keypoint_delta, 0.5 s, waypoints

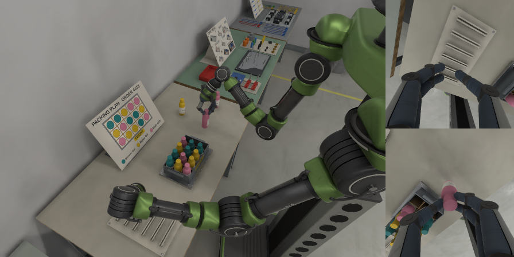R 112 822 940, 2 100 1, 91 -2 41, 15, tips 0 -18 144, 12 16 145, -12 13 146. L -165 847 380, 0 100 0, 12 0 99, 19, tips 0 19 145, 12 -17 147, -12 -18 147. Base. Camera 1018, 3 71 70, 100 -4 0

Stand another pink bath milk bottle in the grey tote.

R400490399515499506488499494t500512496i500491497m500488495 L500500500500500495501500504t500500500i500500500m500501500 B500500500
